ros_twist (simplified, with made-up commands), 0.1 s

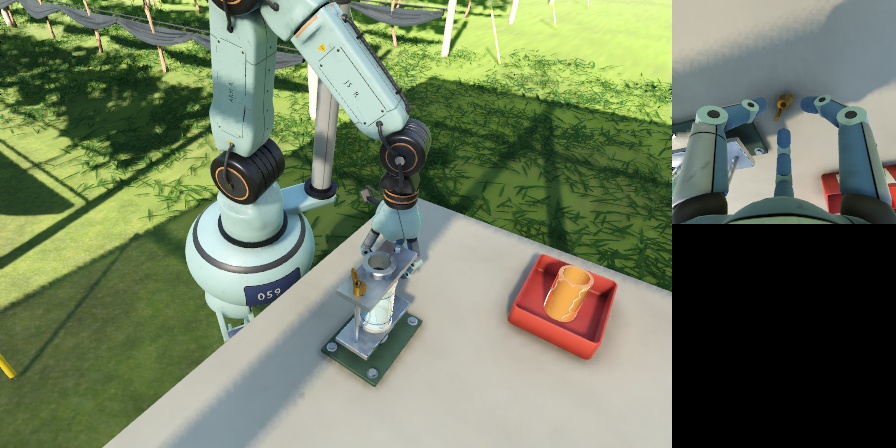R 252 180 46, 0 0 -100, 37 93 0, 44, tips 0 -30 147, 26 15 147, -26 15 147. Camera 705 -197 581, -70 39 -60, 49 87 0

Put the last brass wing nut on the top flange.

twist: {linear: {x: -0.001, y: 0.001, z: -0.072}, angular: {x: 0.00, y: 0.00, z: -0.08}}
gripper: {position: 0.038}
thumb: {thumb_x: 0.000, thumb_y: 0.052, thumb_z: 0.000}
index: {index_x: -0.054, index_y: -0.029, index_z: 0.003}
middle: {middle_x: 0.054, middle_y: -0.019, middle_z: 0.004}
